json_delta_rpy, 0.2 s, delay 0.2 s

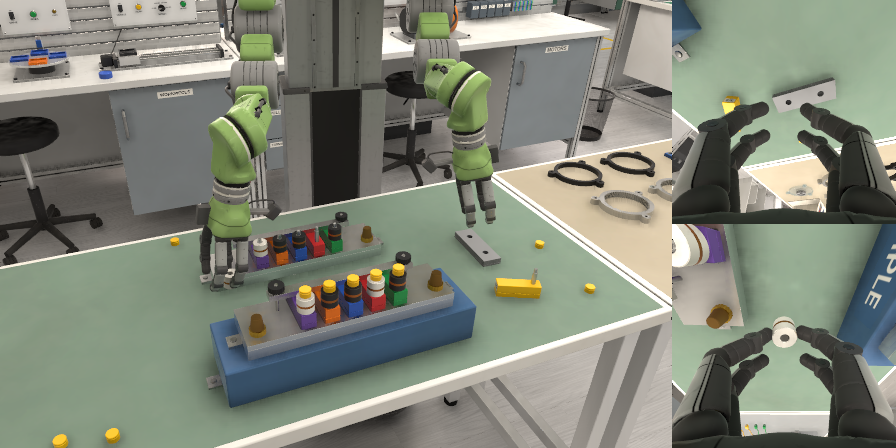R 549 -320 82, 6 -20 -98, 97 25 1, 23, tips 17 -19 146, 18 20 148, -18 27 147, -18 -27 147. L 479 177 114, 4 21 -98, -98 20 0, 34, tips 18 25 147, 18 -25 147, -18 -24 147, -18 25 147. Base. Camera 1384 -276 680, -84 16 -52, 19 98 0

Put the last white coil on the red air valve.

{"right": {"position": {"x": -24.3, "y": 37.6, "z": 11.6}, "rotation": {"roll": 0.0, "pitch": 0.0, "yaw": -0.7}, "grip": 0.07}}
